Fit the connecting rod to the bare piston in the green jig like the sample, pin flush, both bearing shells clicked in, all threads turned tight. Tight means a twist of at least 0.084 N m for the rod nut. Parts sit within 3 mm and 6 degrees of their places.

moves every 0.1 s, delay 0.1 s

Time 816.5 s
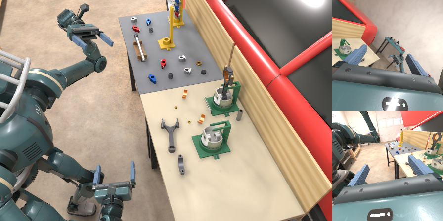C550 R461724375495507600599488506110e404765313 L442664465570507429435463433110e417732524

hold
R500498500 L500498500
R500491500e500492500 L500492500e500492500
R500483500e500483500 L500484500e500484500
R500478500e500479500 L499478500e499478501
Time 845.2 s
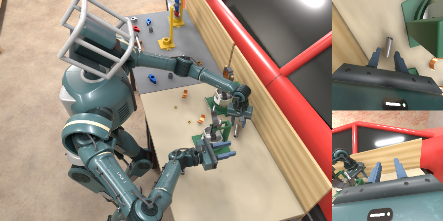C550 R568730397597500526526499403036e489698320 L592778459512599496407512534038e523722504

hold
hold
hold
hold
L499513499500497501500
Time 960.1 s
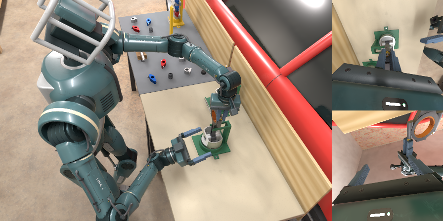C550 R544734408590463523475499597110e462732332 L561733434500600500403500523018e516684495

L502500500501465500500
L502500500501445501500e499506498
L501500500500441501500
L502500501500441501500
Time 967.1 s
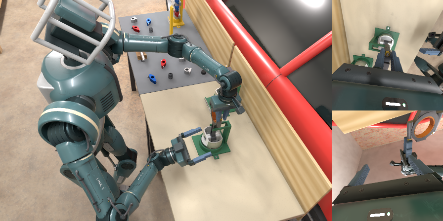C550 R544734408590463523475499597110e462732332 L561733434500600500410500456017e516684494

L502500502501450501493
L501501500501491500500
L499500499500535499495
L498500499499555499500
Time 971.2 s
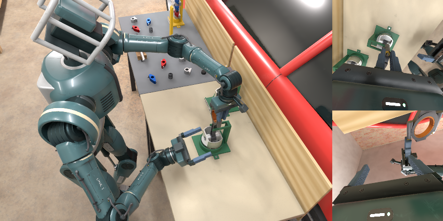C550 R544734408590463523475499597110e462732332 L561733434500600500403500474013e516684494

L499500500500532499504
L500500500500512500500
L500500500
hold
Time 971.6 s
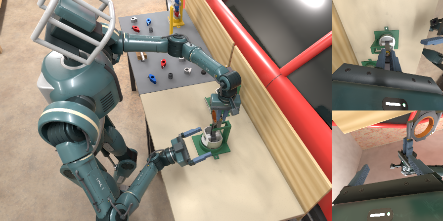C550 R544734408590463523475499597110e462732332 L561733434500600500400500503013e516684494

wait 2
L499500500500524500500
L498500500500545499500
L499500500500533499504
L499500500500512500500
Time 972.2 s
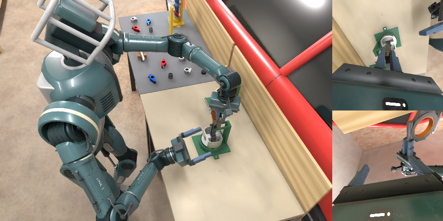C550 R544734408590463523475499597110e462732332 L561733434500600500409500541014e516683495

L500500500
hold
hold
hold
L501500498
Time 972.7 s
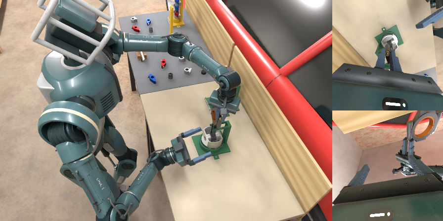C550 R544734408590463523475499597110e462732332 L561733434500600500411500545014e516683495

L501500495
hold
hold
hold
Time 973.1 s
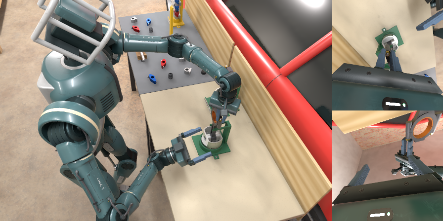C550 R544734408590463523475499597110e462732332 L561733433500600501411500545014e516683493

L500499499499500500510
L500499499499500500506
hold
hold
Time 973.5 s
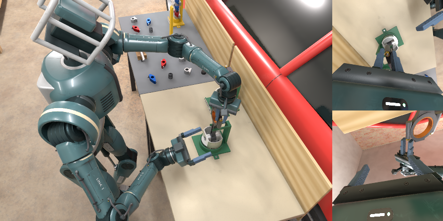C550 R544734408590463523475499597110e462732332 L561733433500600500411500545020e516683494

hold
L500497500
L500492500500500500524
L500484500
L500477500
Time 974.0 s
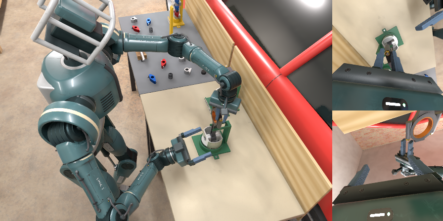C550 R544734408590463523475499597110e462732332 L561731433500600500411500545027e516681494

L500470500
L500467500
L500474500
L500484500
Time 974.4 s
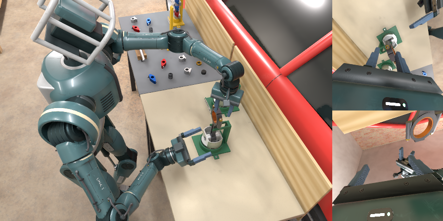C550 R544734408590463523475499597110e462732332 L561717433500600500411500545044e516675493

L500493500
L500498500
hold
hold
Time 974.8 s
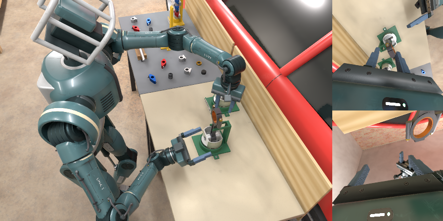C550 R544734408590463523475499597110e462732332 L561715433500600500411500545044e516674492

hold
hold
hold
hold
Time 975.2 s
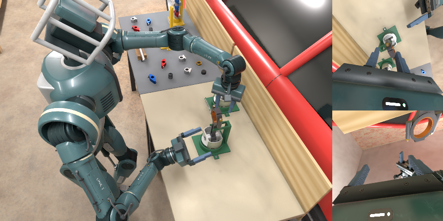C550 R544734408590463523475499597110e462732332 L561715433500600500411500545044e516674492

hold
hold
hold
hold
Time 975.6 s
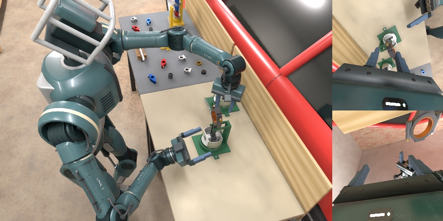C550 R544734408590463523475499597110e462732332 L561715433500600500411500545044e516674492

done
